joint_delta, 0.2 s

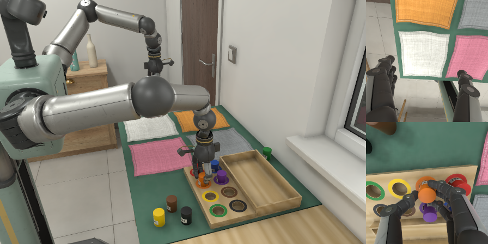R joints 108 26 -123 89 -65 16 62, 583 -178 62, 0 0 -100, 0 100 0, 33, tips 0 -25 145, 23 11 146, 0 25 147, -23 8 147. L joints -36 136 36 102 -71 32 -134, 520 356 227, 0 0 -100, 0 -100 0, 126, tips 0 76 145, 23 -74 147, 0 -74 147, -23 -74 147. Torso joints 678. Base. Camera 298 -966 721, 23 86 -46, 96 -27 -2

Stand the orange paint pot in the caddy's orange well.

R495499500498503496500485t500507498i500495498m500496499r500498499 B500500500
